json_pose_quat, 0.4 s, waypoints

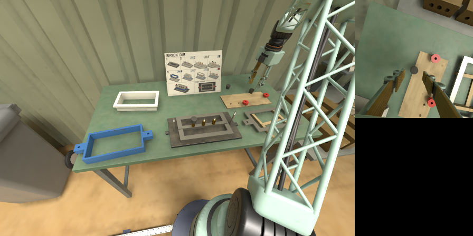R 776 -528 96, 0 2 -100, -99 -15 0, 64. Base. Head -11 48. Camera 58 195 648, 66 -13 -74, -19 -98 0
{"arm": {"position": [0.776, -0.528, 0.096], "rotation": [0.004, -0.759, 0.651, 0.007], "gripper": 0.064}, "base": [0.000, 0.000, 0.000], "head": [-0.193, 0.837]}

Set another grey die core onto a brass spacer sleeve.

{"arm": {"position": [0.776, -0.534, 0.049], "rotation": [0.001, -0.764, 0.645, -0.002]}}
